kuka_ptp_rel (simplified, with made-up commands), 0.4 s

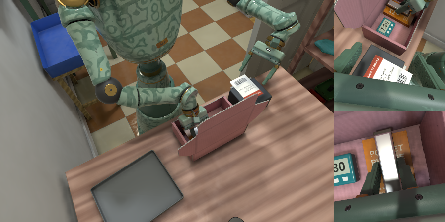R joints 49 20 -89 78 42 -79 -68, 487 -112 39, 49 -11 -86, -21 -98 0, 30. L joints 36 30 -27 80 112 -99 -37, 499 170 213, 6 -72 -70, -100 -8 0, 94. Torso joints 505. Base. Camera 766 -428 930, -45 28 -85, 65 76 -9

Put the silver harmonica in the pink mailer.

R: PTP_REL {A1 -0.08, A2 0.00, A3 -0.01, A4 -0.05, A5 -0.15, A6 0.21, A7 0.02}
R: GRIP(50.0)
L: PTP_REL {A1 0.06, A2 0.06, A3 -0.02, A4 0.08, A5 0.07, A6 -0.05, A7 0.13}
L: GRIP(54.0)
